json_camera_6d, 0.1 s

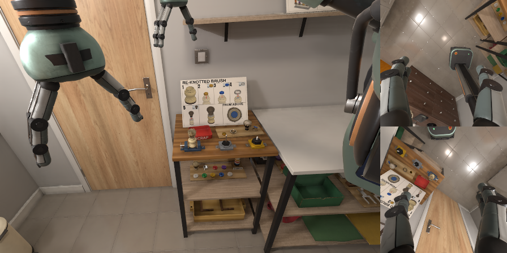R -41 -281 591, 5 85 53, -73 39 -56, 126, tips 0 -75 146, 12 74 147, -12 74 147. L -153 7 296, 5 85 53, 73 -39 56, 126, tips 0 75 145, 12 -74 147, -12 -74 147. Base. Camera 636, -5 -85 -53
{"right": {"position": [-0.041, -0.281, 0.591], "rotation": [0.686, 0.358, -0.634, -0.726, 0.394, -0.564], "gripper": 0.126, "thumb": [0.000, -0.075, 0.146], "index": [0.012, 0.074, 0.147], "middle": [-0.012, 0.074, 0.147]}, "left": {"position": [-0.153, 0.007, 0.296], "rotation": [-0.687, -0.357, 0.633, 0.725, -0.394, 0.565], "gripper": 0.126, "thumb": [0.000, 0.075, 0.145], "index": [0.012, -0.074, 0.147], "middle": [-0.012, -0.074, 0.147]}, "base": [0.000, 0.000, 0.000]}

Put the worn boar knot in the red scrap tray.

{"right": {"position": [-0.049, -0.276, 0.594], "rotation": [0.686, 0.351, -0.637, -0.725, 0.398, -0.562], "gripper": 0.126, "thumb": [0.000, -0.075, 0.146], "index": [0.012, 0.074, 0.147], "middle": [-0.012, 0.074, 0.147]}, "left": {"position": [-0.162, 0.010, 0.300], "rotation": [-0.687, -0.353, 0.636, 0.725, -0.396, 0.563], "gripper": 0.126, "thumb": [0.000, 0.075, 0.145], "index": [0.012, -0.074, 0.147], "middle": [-0.012, -0.074, 0.147]}, "base": [0.038, -0.021, 0.065]}
